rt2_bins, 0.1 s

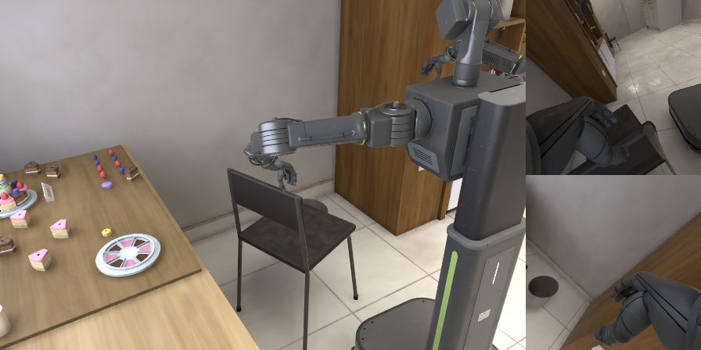R 549 -390 1058, 17 1 -99, 98 9 17, 49, tips 13 8 105, 17 70 105, 3 71 106, -10 71 102, -23 73 91. L 436 336 826, -19 -8 -98, -39 92 1, 40, tips 13 -17 104, 18 -68 106, 3 -70 105, -10 -70 102, -23 -72 91. Base. Camera -752 966 1642, 79 -36 -50, -44 -90 -5

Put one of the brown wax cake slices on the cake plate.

0 128 128 128 128 128 128 99 128 128 128 128 128 128 128 128 128 128 128 128 128 128 128 128 128 120 128 128 128 104 128 128 128 128 128 128 128 128 128 128 128 128 128 128 128 128 128 128
